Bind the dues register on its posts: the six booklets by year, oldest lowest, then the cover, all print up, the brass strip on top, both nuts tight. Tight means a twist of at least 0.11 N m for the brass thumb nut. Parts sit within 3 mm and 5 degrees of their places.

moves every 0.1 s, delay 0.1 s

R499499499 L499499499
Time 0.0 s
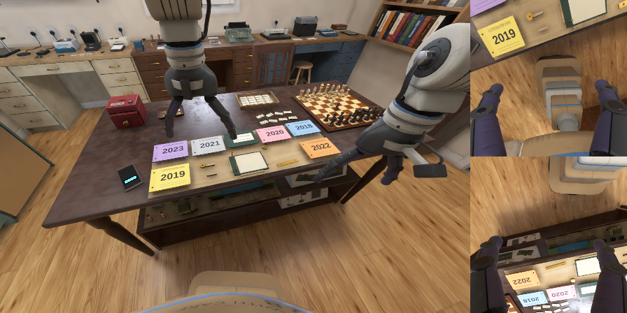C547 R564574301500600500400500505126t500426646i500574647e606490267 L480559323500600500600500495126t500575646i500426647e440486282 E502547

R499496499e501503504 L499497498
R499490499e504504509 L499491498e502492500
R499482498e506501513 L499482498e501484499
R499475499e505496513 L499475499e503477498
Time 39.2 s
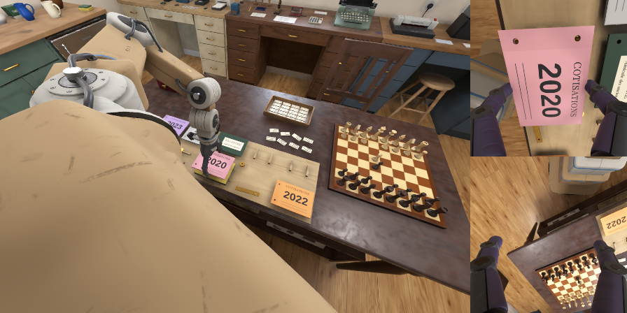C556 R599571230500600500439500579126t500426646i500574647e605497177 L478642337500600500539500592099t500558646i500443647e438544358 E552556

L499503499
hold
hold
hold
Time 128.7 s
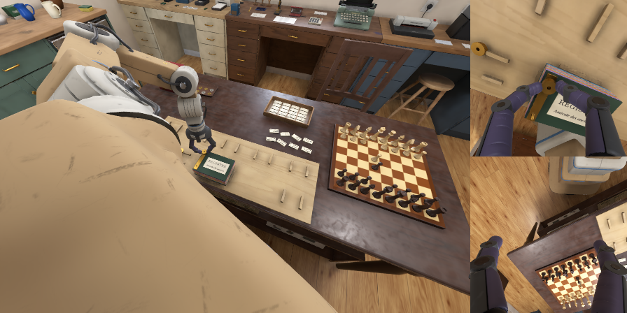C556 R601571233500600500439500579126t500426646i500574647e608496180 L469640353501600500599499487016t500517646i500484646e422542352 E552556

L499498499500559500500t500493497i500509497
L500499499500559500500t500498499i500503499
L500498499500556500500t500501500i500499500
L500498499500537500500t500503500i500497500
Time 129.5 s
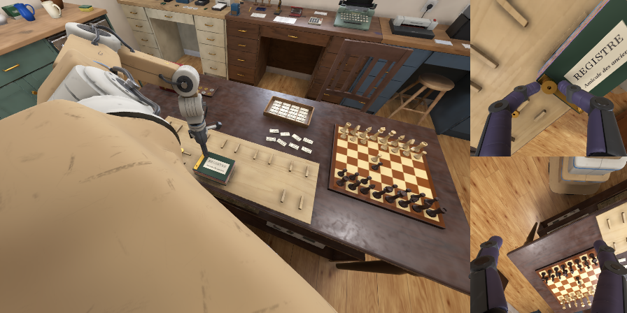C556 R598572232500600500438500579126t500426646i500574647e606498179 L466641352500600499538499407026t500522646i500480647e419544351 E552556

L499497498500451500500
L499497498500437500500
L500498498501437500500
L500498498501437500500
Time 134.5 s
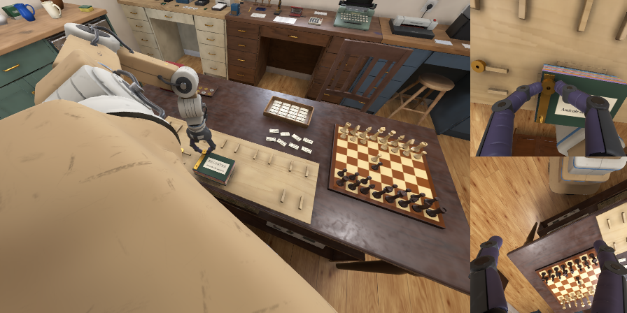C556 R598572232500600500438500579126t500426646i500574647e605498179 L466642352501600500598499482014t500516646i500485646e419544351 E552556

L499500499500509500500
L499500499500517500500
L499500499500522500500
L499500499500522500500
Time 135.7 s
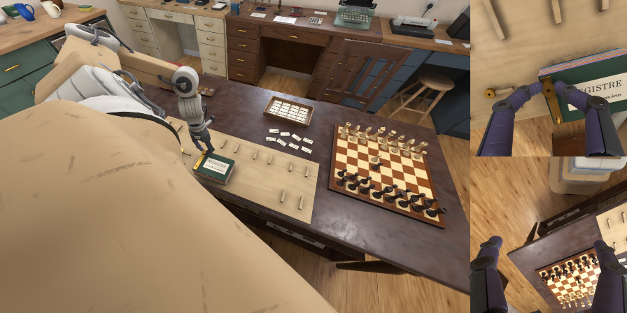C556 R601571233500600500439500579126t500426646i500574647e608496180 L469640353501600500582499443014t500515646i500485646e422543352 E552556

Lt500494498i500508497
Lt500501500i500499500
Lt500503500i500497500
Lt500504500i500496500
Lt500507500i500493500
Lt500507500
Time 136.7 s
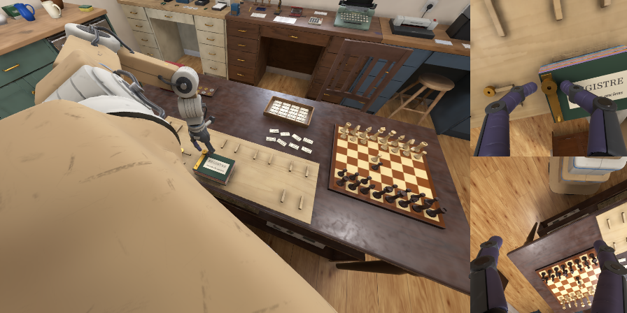C556 R598572232500600500438500579126t500426646i500574647e606498179 L465641352501600500582499443032t500525646i500476647e419544351 E552556

L496484500500493500500
L492489501500484500500
L485495503500471500500
L479498505500460500500
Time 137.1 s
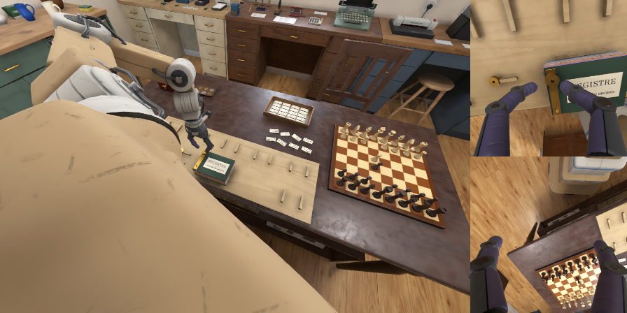C556 R598572232500600500438500579126t500426646i500574647e606498179 L463636353501600500590499456032t500525646i500476647e417540350 E552556

L475499507500452500500e490480493
L473499507500448500500e488480491
L472500508500445499500
L471500507500445500500
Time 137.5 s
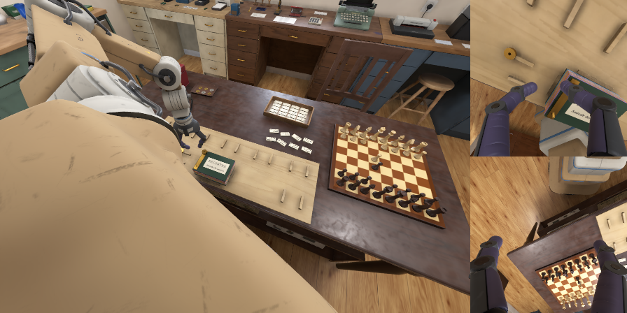C556 R598572232500600500438500579126t500426646i500574647e606498179 L453637356501600500597499524032t500525646i500476647e413532347 E552556

L473500507500447500500
L473499507501446500500
L474499507501448500500
L476499506500452500500
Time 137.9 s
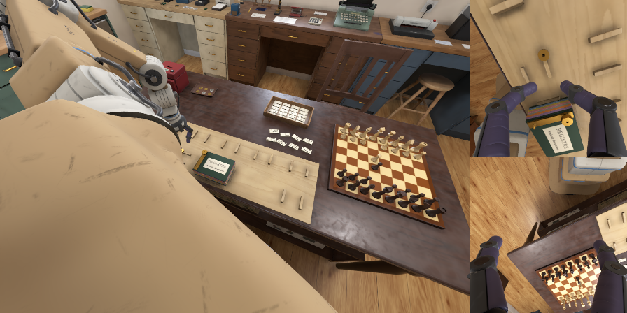C556 R598573232500600500438500579126t500426646i500574647e606498179 L441638360500600501546499589032t500525646i500476647e410524344 E552556

L481499505500463500500
L487499503500474500500
L493499501500487500500
hold
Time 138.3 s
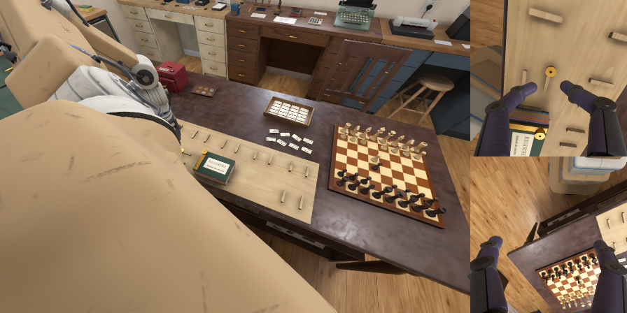C556 R598573232500600500438500579126t500426646i500574647e606498179 L435638362500600501508499600032t500525646i500476647e409522342 E552556

hold
hold
L501509499500505500500t500499500i500501500
L501520500500510500500
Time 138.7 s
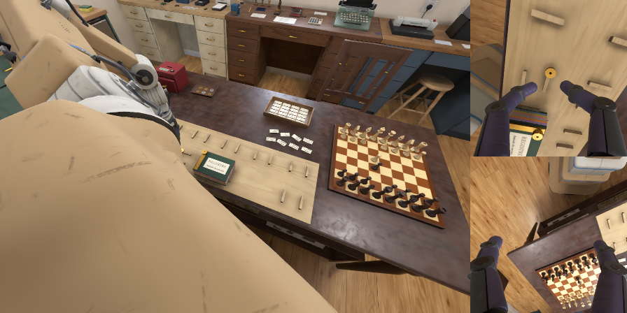C556 R598573232500600500438500579126t500426646i500574647e606498179 L435639362500600501510499600031t500524646i500476647e410523343 E552556

L502531501500513500500
L502532501501511500500
L501527499501507500500
L500518499t500495500i500505500
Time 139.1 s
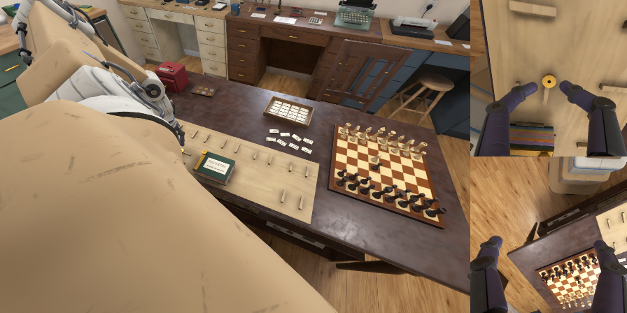C556 R598573232500600500438500579126t500426646i500574647e606498179 L436652362500600500524499597030t500524646i500477647e412533347 E552556

L500508499
Lt500495500i500505500
Lt500500499i500505500
Li500505500
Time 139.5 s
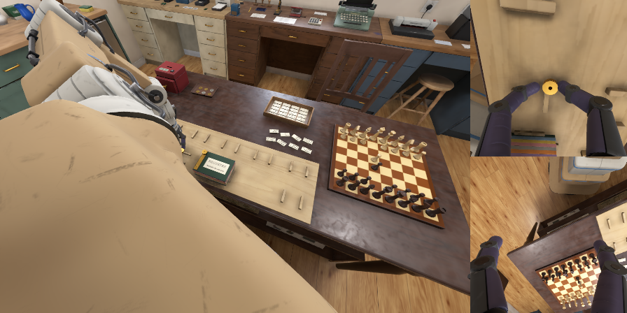C556 R598573232500600500438500579126t500426646i500574647e606498180 L436654363500600501525499597023t500520646i500480647e413535347 E552556

L500500499i500506500
Lt500496500i500504499
Lt500493499i500509497
Lt500490497i500513495
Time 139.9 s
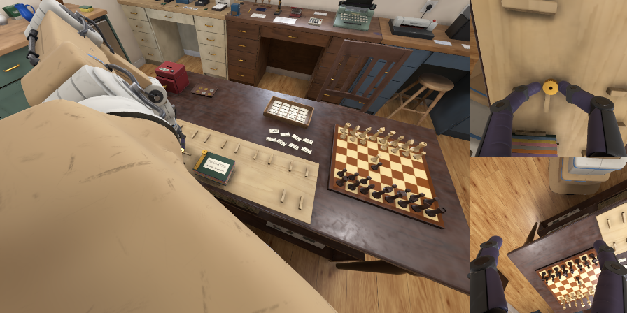C556 R598573232500600500438500579126t500426646i500574647e606498180 L436654363500600501525499597018t500519646i500484646e413535347 E552556

hold
Lt500491497i500511496
hold
hold
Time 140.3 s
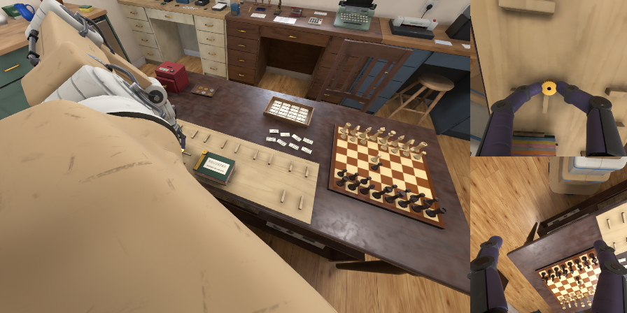C556 R598573232500600500438500579126t500426646i500574647e606498179 L436654363500600501525499597016t500517645i500485646e413535347 E552556

L500490498
L501481496
L505469493
L509463488500498500500
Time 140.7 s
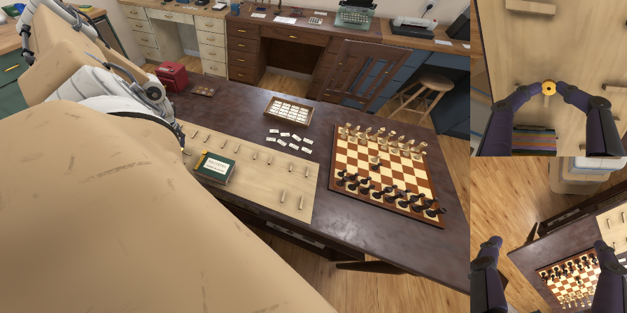C556 R601571233500600500439500579126t500426646i500574647e609496180 L440647362500600501525499597016t500517645i500485646e415529347 E552556

L511464485500490500500
L511471485500479500500
L511484485499464500500e495498495
L511494486499451500500e497505499
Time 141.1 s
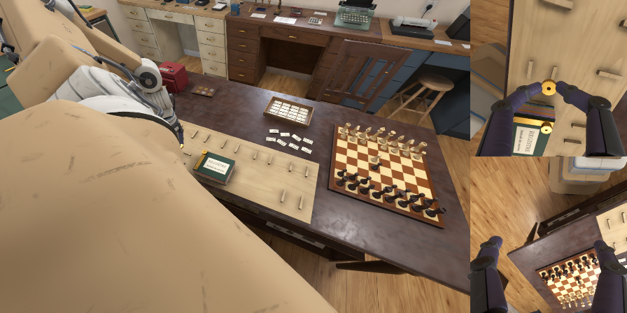C556 R598573232500600500439500579126t500426646i500574647e606498180 L441637356500600501497499600016t500517645i500485646e409523343 E552556

L512499485500443500500
L511499485500442500500
L511500485500441500500
L511500485499440500500
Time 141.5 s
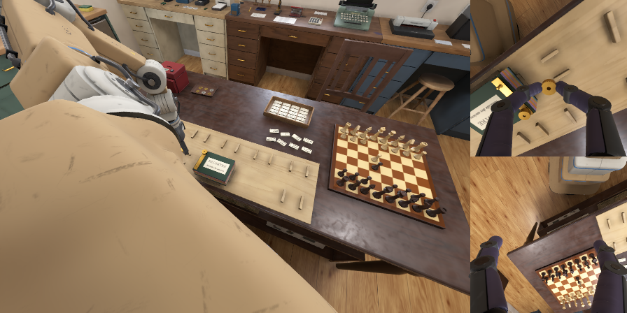C556 R598572232500600500438500579126t500426646i500574647e606498179 L446637350499600501425499566016t500517645i500485646e410526344 E552556

L511500485499440500500
L511499485500440500500
L511499485500439500500
L511499485500439500500
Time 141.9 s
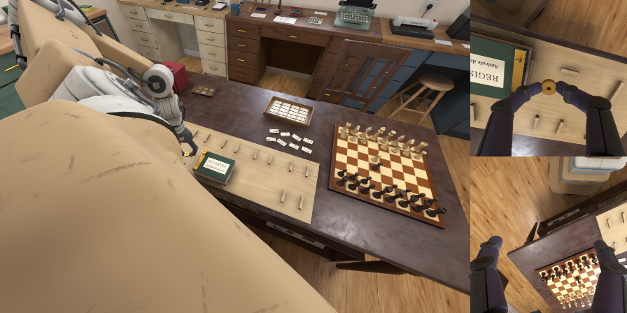C556 R598572232500600500438500579126t500426646i500574647e606498179 L450637345499600499401499487016t500517645i500485646e411530346 E552556

L511500485500442500500
L510500486500446500500
L508499489500457500500
L505499492500470500500
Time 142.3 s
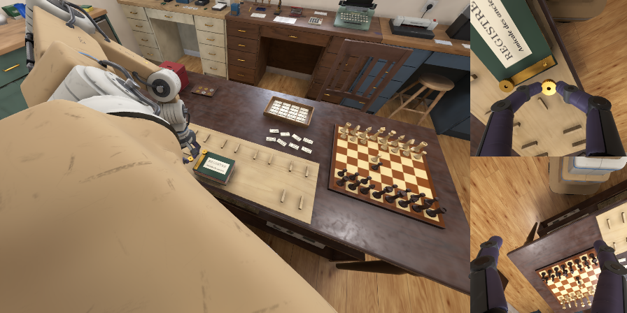C556 R598572232500600500438500579126t500426646i500574647e606498179 L454637340499600499435499424016t500517645i500485646e413533347 E552556

L503499495500484500500
hold
hold
hold
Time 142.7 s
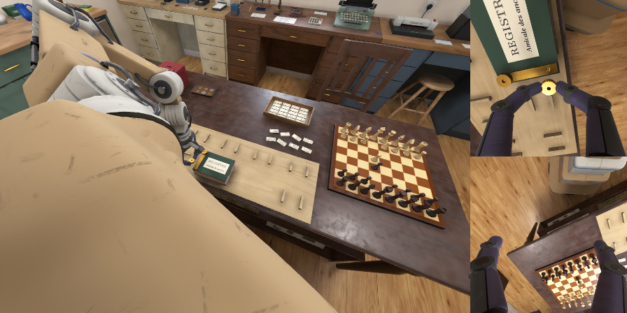C556 R598572232500600500438500579126t500426646i500574647e606498179 L455638339500600498447499415016t500517645i500485646e413534348 E552556

L501499498500494500500
L504499496501487500500
L507499494501481500500
L508500494500480500500
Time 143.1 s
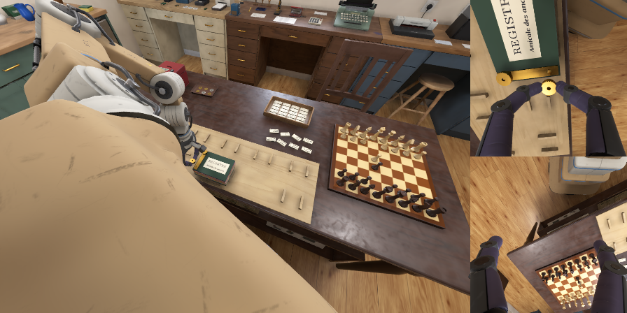C556 R598572232500600500438500579126t500426646i500574647e606498179 L456638338500600499457499410016t500517645i500485646e414535348 E552556

L507500495500480500500
L506501495500483500500
L503503496500490500500
L501505497500496500500
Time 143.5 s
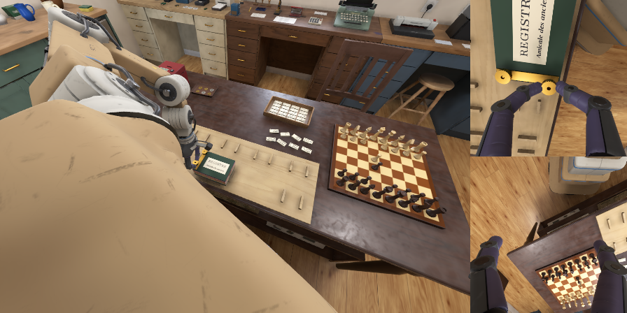C556 R598572232500600500438500579126t500426646i500574647e606498179 L459639336500600499483499402016t500517645i500485646e416539349 E552556

hold
L499500499
hold
hold
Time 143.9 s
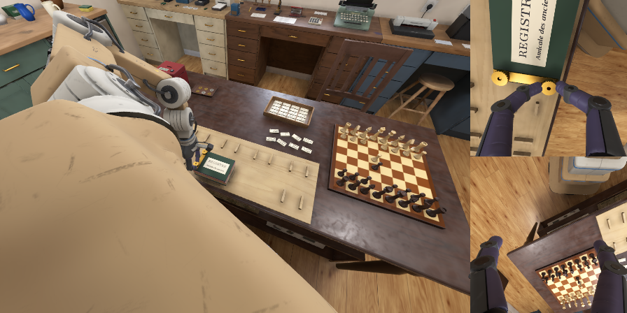C556 R598572232500600500438500579126t500426646i500574647e606498179 L459640336500600499483499401016t500517645i500485646e416540349 E552556

L500501499
L500503499500504500500
L500502499500523500500
L500500498500544500500
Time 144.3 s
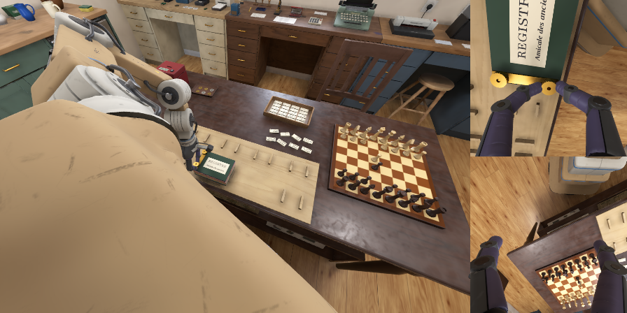C556 R598572232500600500438500579126t500426646i500574647e606498179 L459641336500600499472498404015t500517645i500485646e416541350 E552556

L500499498500557500500
L499499498500559500500
L499499498500559500500
L499499498500559500500
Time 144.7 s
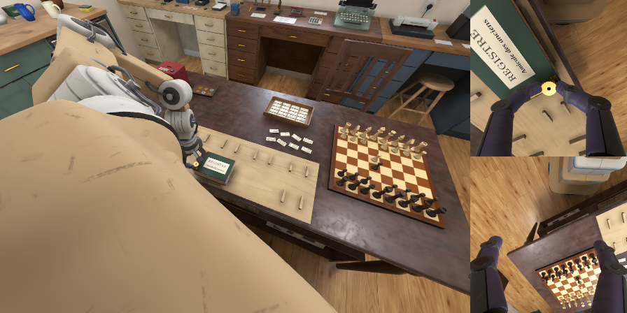C556 R598572232500600500438500579126t500426646i500574647e606498179 L459641336499600499416499446015t500517645i500485646e417541350 E552556

L499499498500559500500
L498499498500559500500
L498499498500560500500
L498499499500560500500
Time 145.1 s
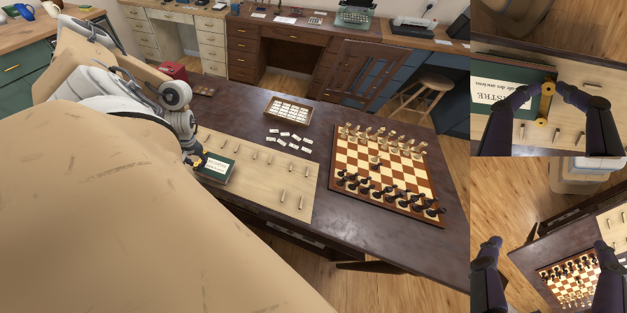C556 R601571233500600500439500579126t500426646i500574647e608496180 L462640337499600500407499536015t500516645i500484646e420540351 E552556

L498499499500559500500
L498499499500559500500
L498499499500559500500
L498499499501559500500
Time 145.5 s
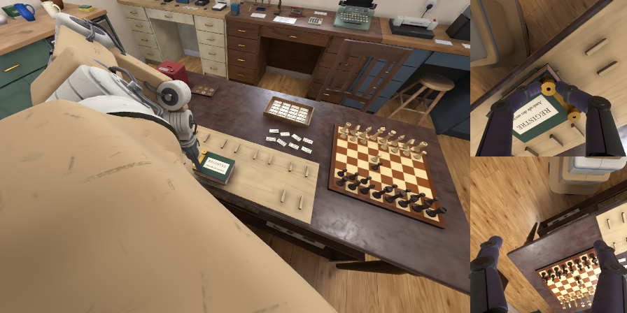C556 R598572232500600500438500579126t500426646i500574647e605498179 L459641336500600500464500593015t500516645i500484646e416541350 E552556

L498499499501559500500
L498499500501560500500
L498499500500559501500
L499499500500559501500
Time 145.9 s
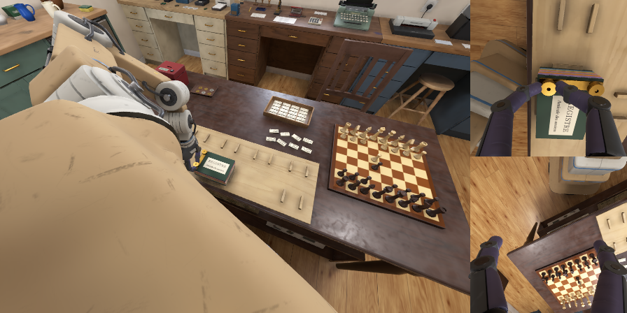C556 R598572232500600500438500579126t500426646i500574647e605498179 L459641336500600501545499589015t500517645i500484646e416540349 E552556

L499499500500560500500
L499499500500559500500
L499499500501559500500
L500499500501559499500
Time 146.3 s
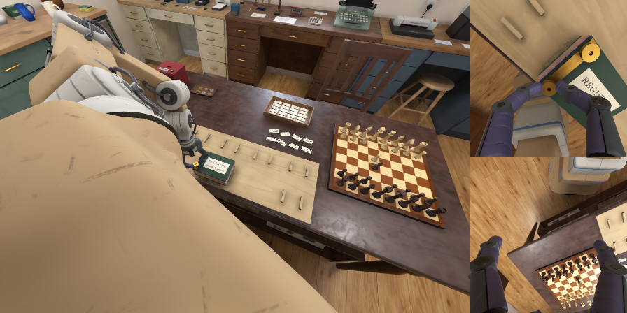C556 R598572232500600500438500579126t500426646i500574647e605498179 L459641336501600500597499526015t500517645i500485646e416540350 E552556

L500499500500560499500
L500499500500560500500
L500498500500559500500
L500499499500559500500t500494498i500508497
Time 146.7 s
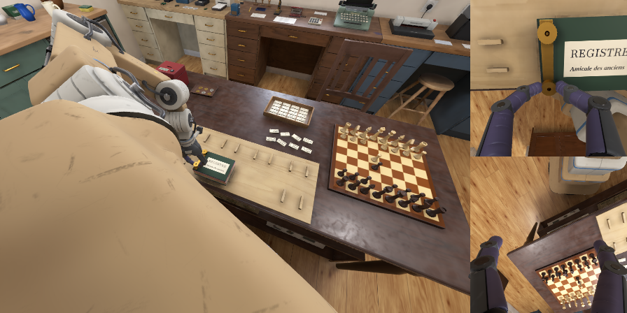C556 R598572232500600500438500579126t500426646i500574647e606498180 L459641336501600499584499445015t500517645i500485646e416540350 E552556

L500499499500559500500t500498499i500503499
L500499499500556500500t500501500i500499500
L500499499500536500500t500503500i500497500
Li500497500
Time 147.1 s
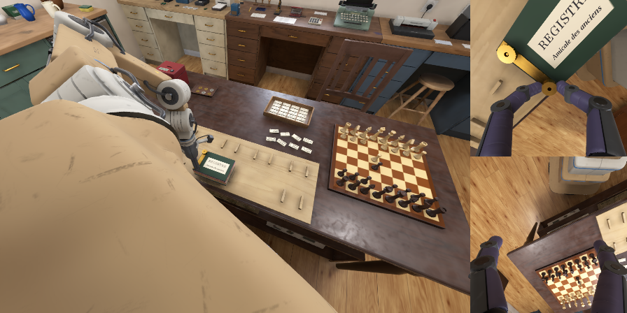C556 R598572232500600500438500579126t500426646i500574647e606498180 L459641336500600499527499404019t500519646i500483646e416541350 E552556

L500498498500503499500
L500498498
Lt500501500i500498500
L499499499500496500500
